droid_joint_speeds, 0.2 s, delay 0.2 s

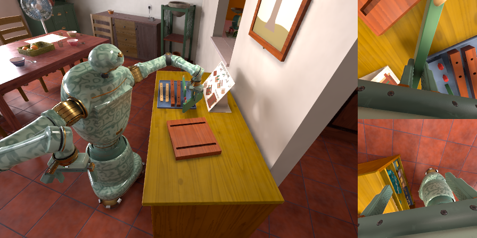R joints 154 88 -111 120 -133 146 -145, 387 -425 231, 0 0 -100, -86 -51 0, 110. L joints 129 77 -109 104 132 -113 -36, 481 443 134, 0 1 -100, -99 16 0, 15. Torso joints 184. Base. Camera 855 -600 851, -32 70 -64, 88 46 6

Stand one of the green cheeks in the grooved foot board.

[0.00, 0.00, 0.00, 0.00, 0.00, 0.00, 0.00, 0.00, -0.18, -0.62, 0.13, -0.18, 0.00, 0.16, -0.11, 1.00, 0.000, 0.000, 0.000, 0.00]
